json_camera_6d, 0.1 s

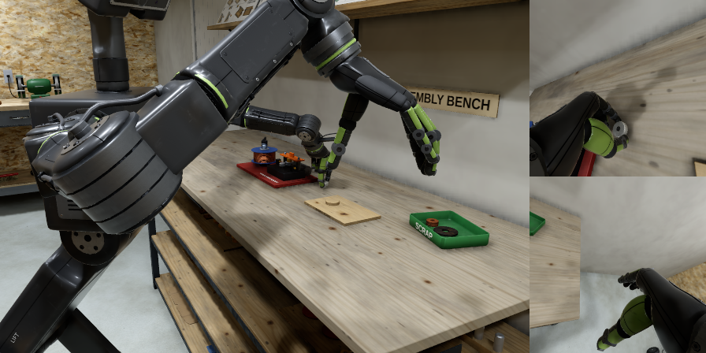R 149 -19 581, 1 96 27, 99 3 -13, 96, tips 15 -12 123, 21 106 124, 4 106 125, -13 107 122, -28 104 102. L 196 18 1451, 1 96 28, -49 25 -84, 12, tips 15 -27 124, 15 -65 125, 7 -43 70, -9 -41 62, -21 -39 55. Base. Camera 435, -1 -96 -27
{"right": {"position": [0.149, -0.019, 0.581], "rotation": [0.131, -0.273, 0.953, 0.991, 0.027, -0.128], "gripper": 0.096, "thumb": [0.015, -0.012, 0.123], "index": [0.021, 0.106, 0.124], "middle": [0.004, 0.106, 0.125], "ring": [-0.013, 0.107, 0.122], "little": [-0.028, 0.104, 0.102]}, "left": {"position": [0.196, 0.018, 1.451], "rotation": [0.873, 0.126, -0.472, -0.488, 0.249, -0.836], "gripper": 0.012, "thumb": [0.015, -0.027, 0.124], "index": [0.015, -0.065, 0.125], "middle": [0.007, -0.043, 0.070], "ring": [-0.009, -0.041, 0.062], "little": [-0.021, -0.039, 0.055]}, "base": [0.000, 0.000, 0.000]}

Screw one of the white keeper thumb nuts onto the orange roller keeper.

{"right": {"position": [0.149, -0.019, 0.581], "rotation": [0.131, -0.274, 0.953, 0.991, 0.027, -0.128], "gripper": 0.096, "thumb": [0.015, -0.012, 0.123], "index": [0.021, 0.106, 0.124], "middle": [0.004, 0.106, 0.125], "ring": [-0.013, 0.107, 0.122], "little": [-0.028, 0.104, 0.102]}, "left": {"position": [0.196, 0.016, 1.450], "rotation": [0.873, 0.126, -0.472, -0.488, 0.249, -0.836], "gripper": 0.000, "thumb": [0.016, -0.038, 0.121], "index": [0.017, -0.054, 0.122], "middle": [0.007, -0.043, 0.067], "ring": [-0.010, -0.041, 0.059], "little": [-0.021, -0.039, 0.054]}, "base": [0.000, 0.000, 0.000]}
